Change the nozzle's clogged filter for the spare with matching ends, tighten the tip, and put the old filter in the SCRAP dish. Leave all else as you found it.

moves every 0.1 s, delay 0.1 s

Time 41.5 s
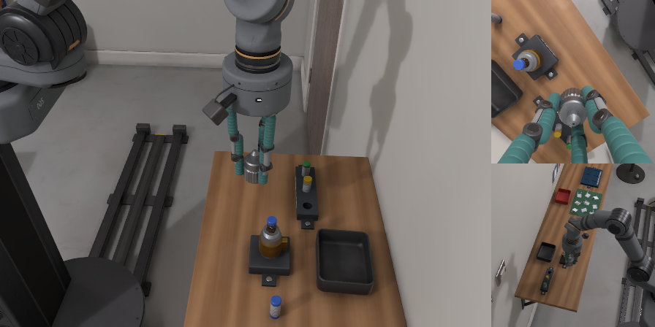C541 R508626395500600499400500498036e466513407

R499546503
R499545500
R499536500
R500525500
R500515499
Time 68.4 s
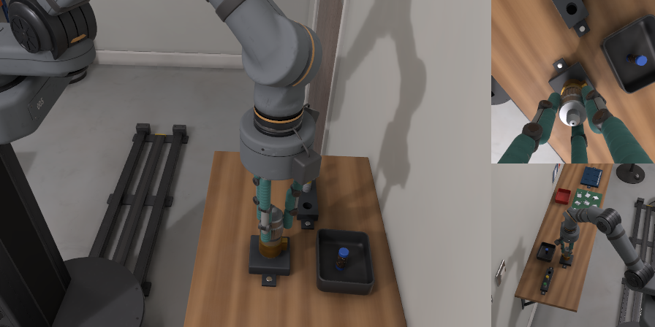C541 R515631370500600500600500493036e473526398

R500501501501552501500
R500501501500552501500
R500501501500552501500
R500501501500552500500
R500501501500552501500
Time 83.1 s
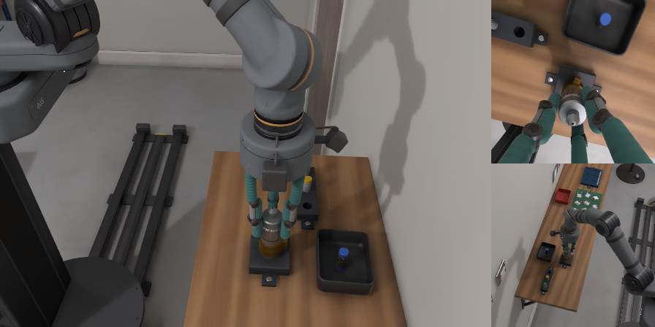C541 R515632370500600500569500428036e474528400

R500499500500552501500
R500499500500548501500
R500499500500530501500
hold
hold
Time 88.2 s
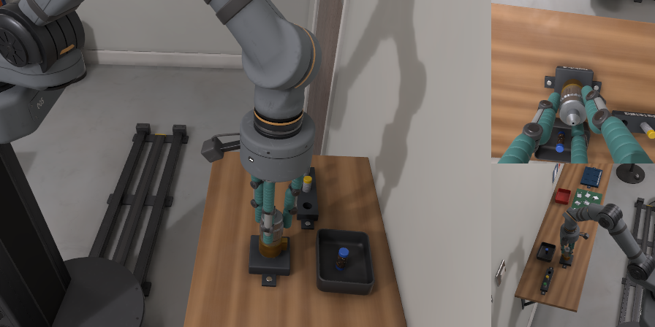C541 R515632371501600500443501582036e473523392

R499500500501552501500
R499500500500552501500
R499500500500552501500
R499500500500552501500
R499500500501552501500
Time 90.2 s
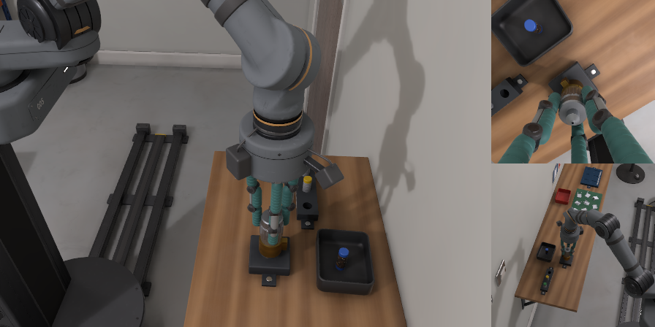C541 R515632370501600500501500400036e473529401

hold
R499500500500499501511
R499500500500494501500
R500500500500476501500
R501499501500458500500
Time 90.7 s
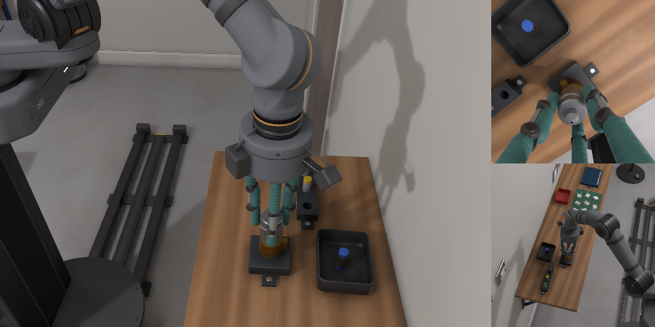C541 R515632370500600500509500400046e474529400

R501500500501450500500
R500500500501448500500
R500500500500448499500
R500500500500449499500
R500500500500449499500
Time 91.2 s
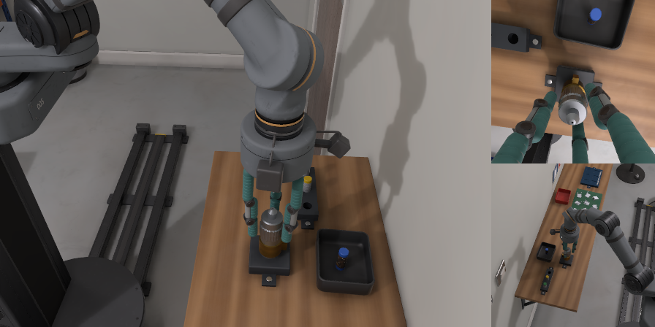C541 R515632371500600500586500450047e474527398

R500500500501448500500
R500500500501448500500
R500500500500449499500
R500500500500449499500
R500499500500449500500
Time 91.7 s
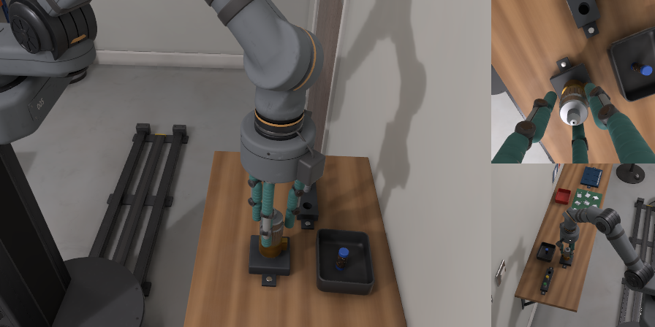C541 R515632371500600500590500544047e474525396

R500500500500449500500
R500500500501448500500
R500500500501448500500
R500500500501449499500
R500500500500449499500
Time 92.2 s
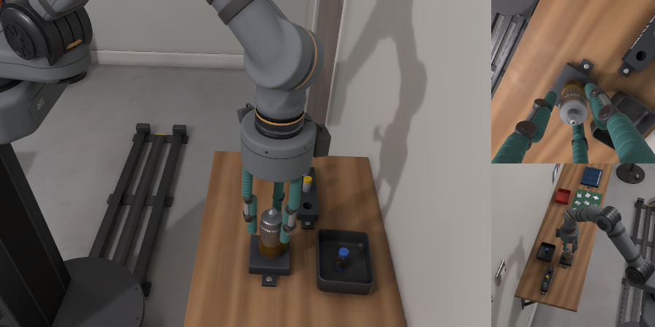C541 R515632371500600500513500599047e473524394

R500500500500448500500
R500500500500448500500
R500500499501449500500
R500500500501449500500
R500500500500449499500
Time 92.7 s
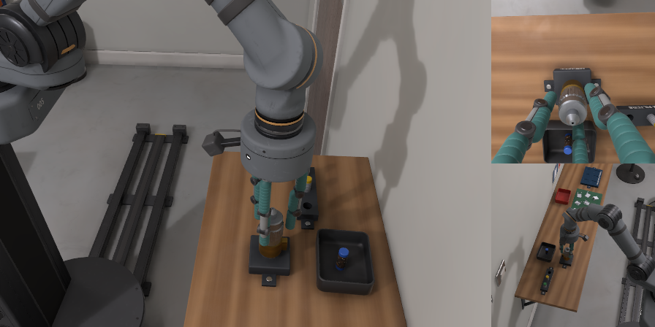C541 R515632370500600500425500566047e473524391

R500500500500448499500
R500500500500448500500
R500500500500449500500
R501500500501452500460
R500500500501469500460
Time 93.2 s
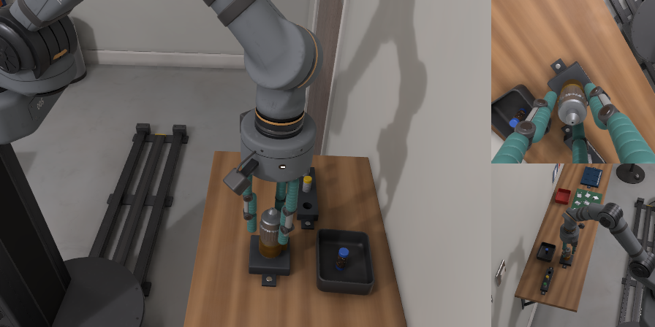C541 R515632371500600500403500474047e472524389

R500500500500489499460
R500500500500498499460
hold
hold
hold
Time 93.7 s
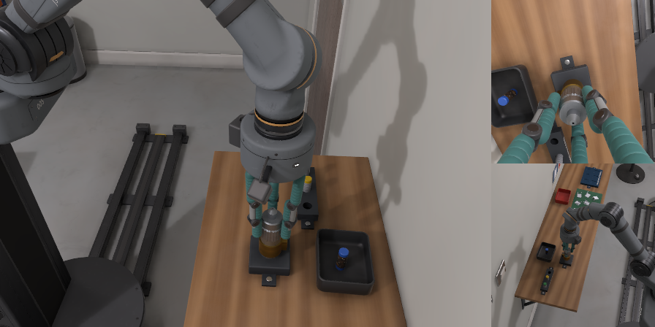C541 R515632371500600500410500456036e471524389

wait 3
R500501501
hold
hold
R500501501500521501500
R500501501500543501500
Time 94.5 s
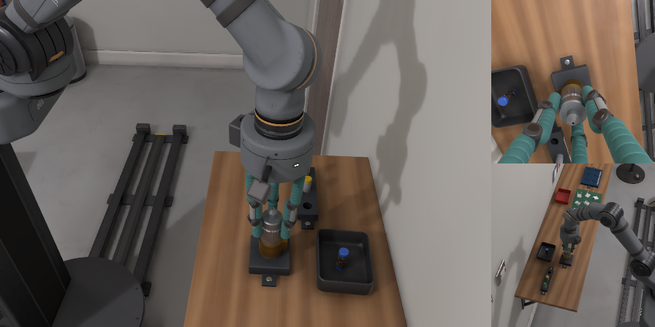C541 R515632371500600500405500468036e472524389

R500501501500550501500
R500501501500550501500
R500501501500550501500
R500501501500550501500
R500501501500550501500
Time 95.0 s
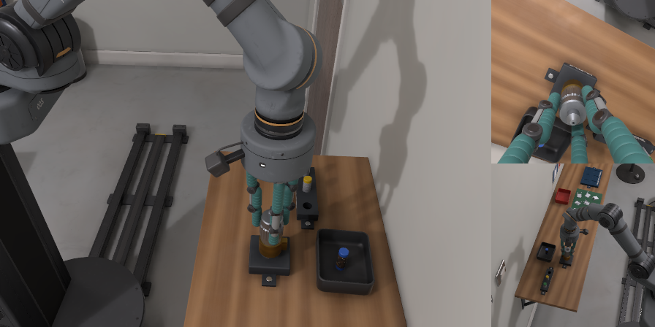C541 R515632371500600500419500559036e472524391

R500501501500551501500
R500501501500550500500
R500501501500550500500
R500501501500550501500e503503507
R500501501500550501500
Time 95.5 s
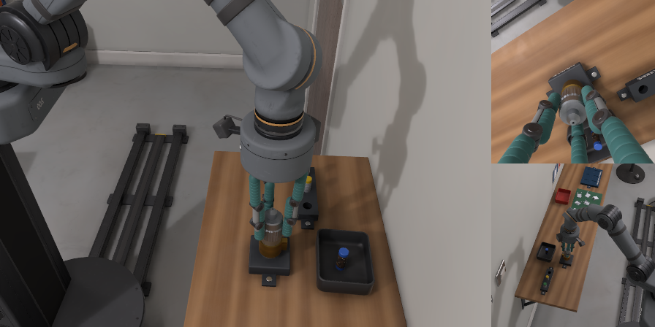C541 R515632371500600500502500600036e473524394

R500501501500550501500
R500501501500551501500
R500501501500551501500
R500501501501550501500
R500501501501550501500
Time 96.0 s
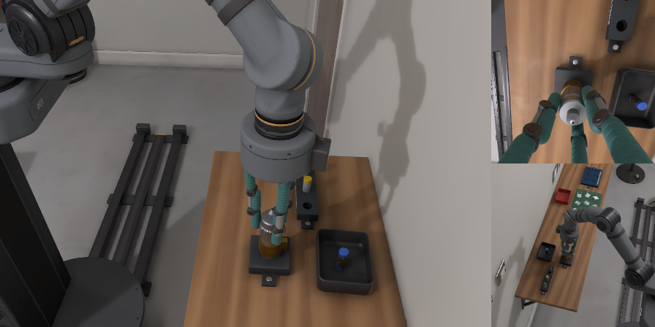C541 R515632370500600500583500556036e474525396

R500501501500550501500
R500501501500550500500
R500501501500549500500
R500501501500547501500
R500501501500543501500
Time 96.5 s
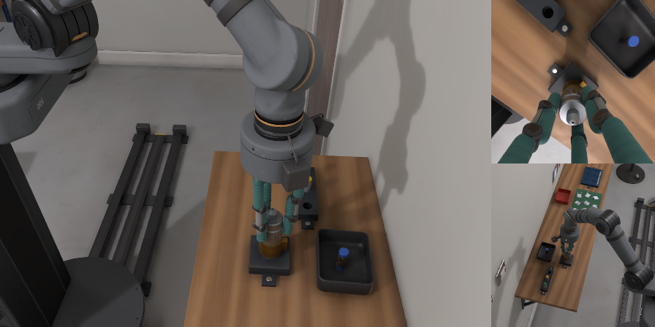C541 R515632370500600500594500466036e474527398

R500501501500537500500
R500501501500532500500
R500501501500527501500
R500501501500524501500
R500501501500522501500
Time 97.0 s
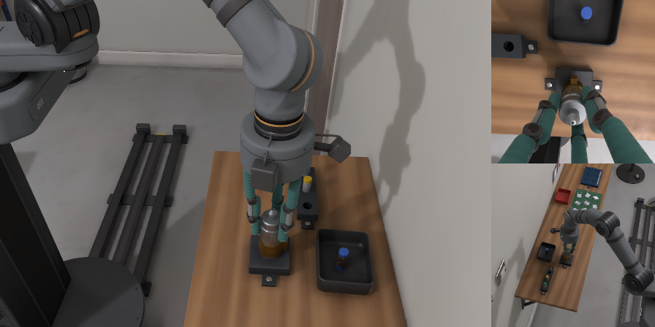C541 R515632370500600500560500420036e474528399

R500501501500520501500
R500500500500498500500
hold
hold
hold
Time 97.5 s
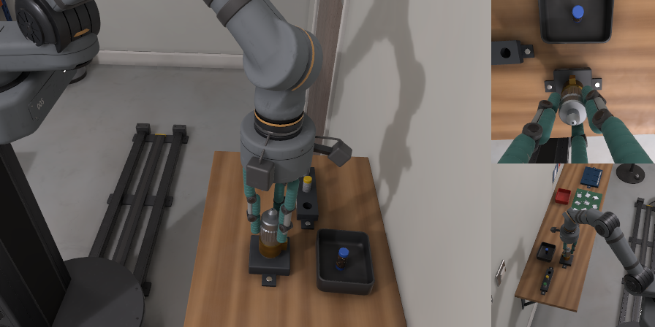C541 R515632370500600499560499420036e474528399

hold
R500500500500510500500
R500500500500519500500
R500500500500526500500
R500500500500531500500
R500500500501534500500
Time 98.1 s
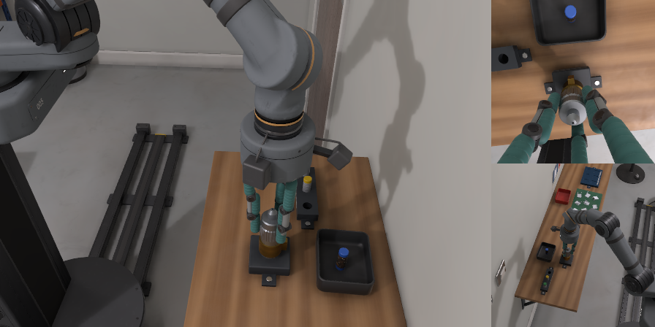C541 R515632370500600499544499410038e474528400

R500500500500529500490
R500500500500516500500
hold
hold
hold
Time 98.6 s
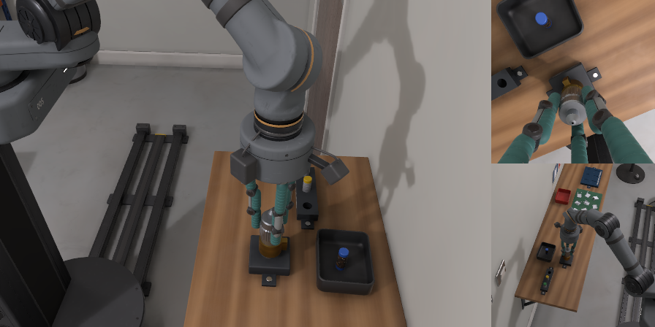C541 R515632370500600500520500402036e474529400

R500500500500501500504
hold
hold
R500500500500500500518
hold
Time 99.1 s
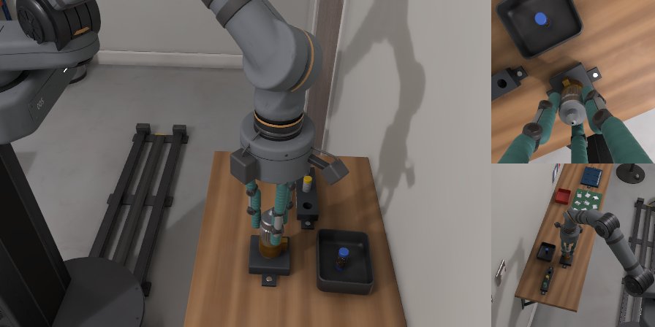C541 R515632370500600500520500402039e474529400

hold
hold
hold
hold
R500496500
R500487500
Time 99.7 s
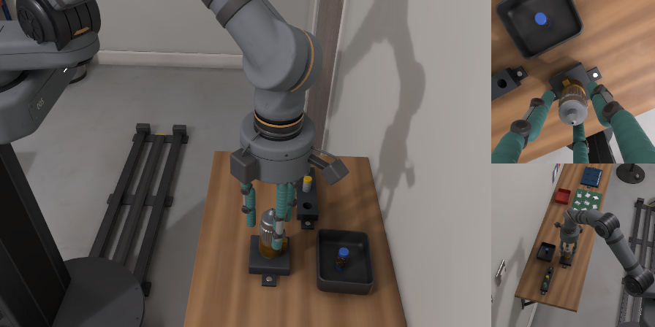C541 R515632370500600500520500402054e473528400

R500475500
R500463501
R500462502503500497500
R499471502507500492500
R498480502511500488500
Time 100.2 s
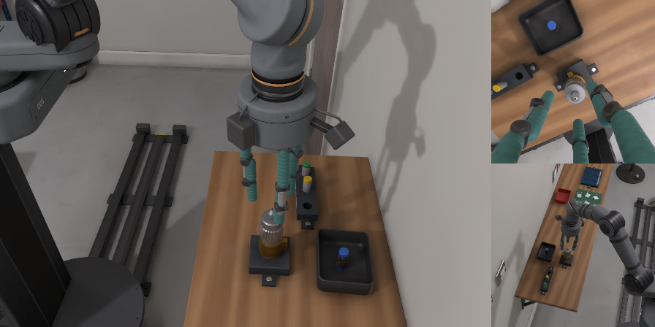C541 R515615371506600504520503402054e467520401

R498482502512500486500
R498483502510500485500
R498484503507501484500
R498484503504501483500
R498485502501502483500
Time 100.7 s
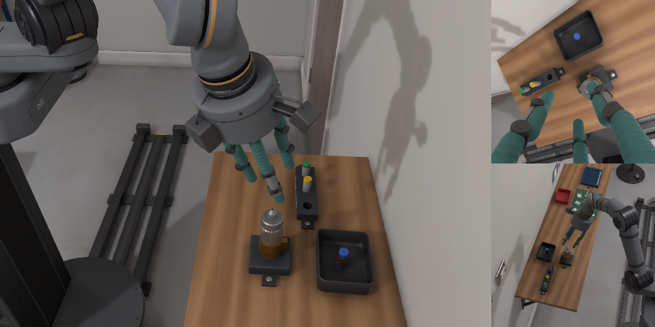C541 R514606373535592519522512403054e454513399

R498486501499502483500
R499486501499502484500
R499489500499502487500
R500493500499501491500
R500496500500500495500
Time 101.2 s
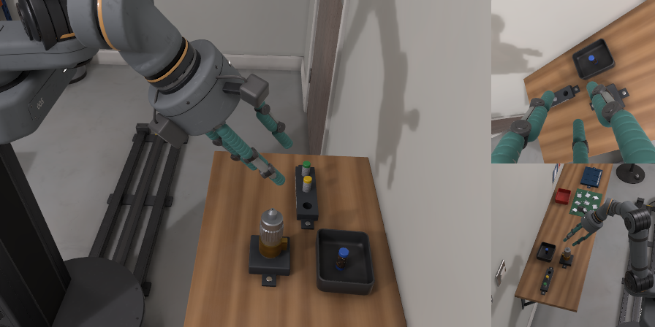C541 R513600373559579516521504402054e444509404

hold
hold
hold
hold
hold
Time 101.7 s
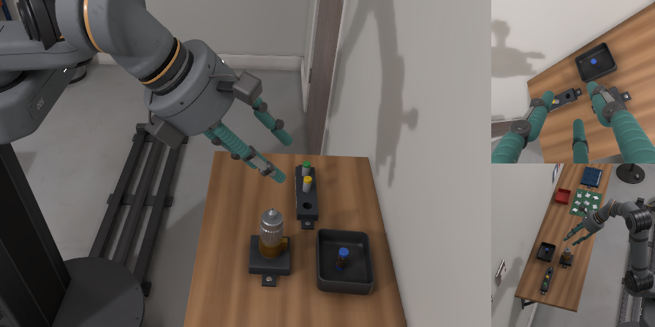C541 R513599373560579516521504402054e444508403

hold
hold
hold
hold
hold
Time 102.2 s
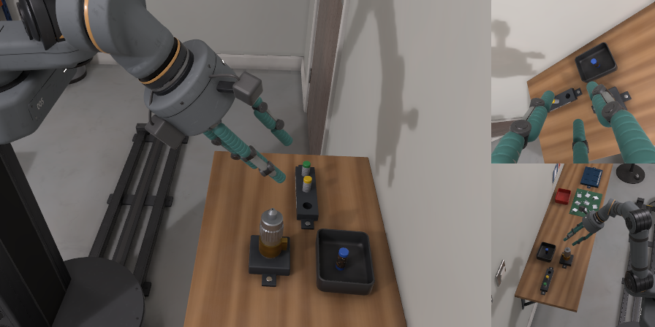C541 R513599373560579517521504402054e444508403

done
